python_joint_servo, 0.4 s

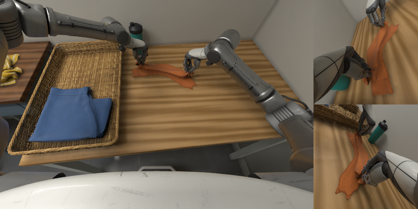R joints 36 40 -32 108 55 -73 2, 657 -175 845, 1 0 -100, 68 74 0, 0, tips 18 46 132, 25 61 135, 6 60 135, -11 56 131. L joints 87 44 -101 87 104 -26 -11, 727 86 843, 0 0 -100, -46 89 0, 0, tips 17 -41 136, 24 -55 136, 7 -54 136, -11 -52 131. Torso joints 678. Base. Head 0 58. Camera 125 0 1362, 52 0 -85, 0 -100 0
right.servo_j([0.632, 0.699, -0.551, 1.882, 0.956, -1.282, 0.040])
right.gripper.move(0.000)
right.move_thumb(0.018, 0.046, 0.132)
right.move_index(0.025, 0.061, 0.135)
right.move_middle(0.006, 0.060, 0.135)
right.move_ring(-0.011, 0.056, 0.131)
left.servo_j([1.516, 0.773, -1.762, 1.513, 1.818, -0.454, -0.188])
left.gripper.move(0.000)
left.move_thumb(0.017, -0.041, 0.136)
left.move_index(0.024, -0.055, 0.136)
left.move_middle(0.007, -0.054, 0.136)
left.move_ring(-0.011, -0.052, 0.131)
torso.move(0.678)
base.move(0.000, 0.000, 0.000)
head.move(0.002, 1.014)

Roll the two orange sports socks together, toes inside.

right.servo_j([0.588, 0.692, -0.566, 1.913, 0.917, -1.266, 0.054])
right.move_thumb(0.018, 0.056, 0.128)
right.move_index(0.023, 0.053, 0.132)
right.move_middle(0.006, 0.056, 0.133)
left.servo_j([1.501, 0.777, -1.797, 1.543, 1.766, -0.408, -0.143])
left.move_thumb(0.020, -0.063, 0.128)
left.move_index(0.022, -0.042, 0.131)
left.move_middle(0.006, -0.048, 0.133)
left.move_ring(-0.011, -0.052, 0.132)
